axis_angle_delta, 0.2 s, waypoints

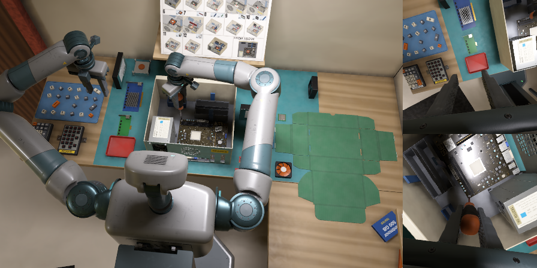R 596 37 1023, -1 1 -100, -78 63 2, 29. L 500 318 1218, 0 0 -100, -12 -99 0, 50. Base. Camera -240 -151 2401, 45 5 -89, 9 -100 -1

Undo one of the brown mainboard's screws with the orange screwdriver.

right position: 0.0 0.0 -0.2; rotation: 0.05 -0.22 0.97 0.2; gripper: 2.0
left position: 0.0 0.0 0.0
base: 0.0 0.0 0.0
